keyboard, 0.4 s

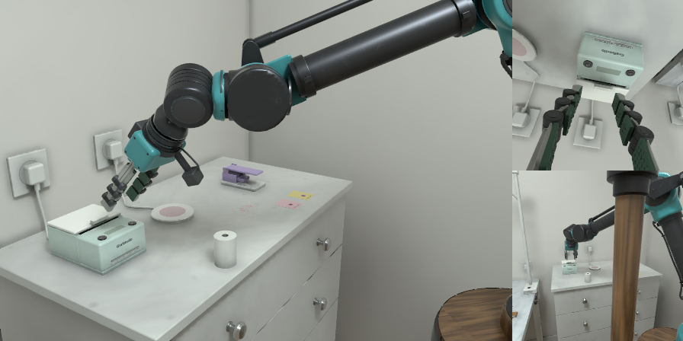R -236 308 776, -54 77 34, -53 0 -85, 47. Camera 439, 0 32 95, 100 -1 0

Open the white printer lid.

> a18 f15 w4 q1 j1
